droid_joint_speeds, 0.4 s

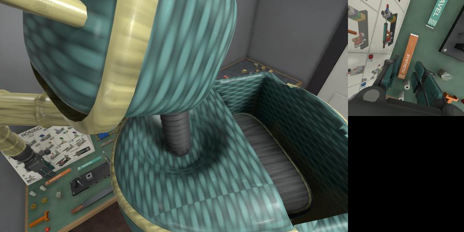R joints 109 3 -21 82 33 -33 -66, 797 -447 76, -2 -2 -100, -45 89 -1, 38. Torso joints 827. Base. Camera 65 192 954, -5 -71 -71, -98 18 -11

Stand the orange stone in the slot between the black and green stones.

[-0.22, -0.03, 0.02, -0.30, -0.01, -0.06, 0.14, 0.70, 0.001, 0.000, 0.000, 0.000]
